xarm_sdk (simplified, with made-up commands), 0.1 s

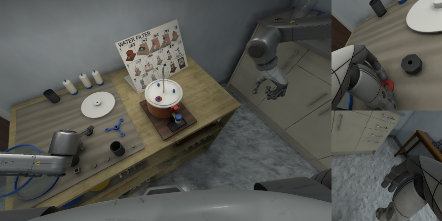R 490 -465 205, 0 0 -100, -51 -86 0, 42, tips 14 22 134, 26 79 135, 7 80 135, -11 44 71. L 423 382 12, 0 0 -100, -64 -77 0, 12, tips 16 -31 123, 18 -71 124, 7 -47 80, -11 -43 71. Base. Head -6 55. Camera 126 -7 671, 56 -6 -83, -10 -100 0
right.set_servo_cartesian([489.9, -464.8, 205.3, 179.8, 0.2, -30.4])
right.set_gripper_position(342)
right.move_thumb(13.8, 21.5, 134.0)
right.move_index(25.9, 79.4, 135.4)
right.move_middle(6.6, 79.6, 135.2)
right.move_ring(-10.9, 43.6, 71.2)
left.set_servo_cartesian([422.6, 381.5, 12.2, 180.0, -0.2, -39.9])
left.set_gripper_position(101)
left.move_thumb(16.4, -30.6, 122.6)
left.move_index(17.8, -71.0, 123.7)
left.move_middle(7.2, -47.2, 79.9)
left.move_ring(-10.7, -43.1, 71.1)
base.move(0.0, 0.0, 0.0)
head.move(-5.7, 55.5)

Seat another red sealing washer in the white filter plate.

right.set_servo_cartesian([490.1, -464.7, 205.2, 179.8, 0.2, -30.4])
right.set_gripper_position(345)
right.move_thumb(14.3, 21.3, 134.0)
right.move_middle(6.3, 79.9, 135.1)
right.move_ring(-10.9, 43.6, 71.3)
left.set_servo_cartesian([422.6, 381.6, 11.8, 179.9, -0.2, -39.9])
left.set_gripper_position(75)
left.move_thumb(16.4, -33.9, 121.6)
left.move_index(17.7, -67.9, 123.0)
left.move_middle(7.2, -47.4, 79.4)
left.move_ring(-10.7, -43.1, 70.1)
head.move(-5.7, 55.4)
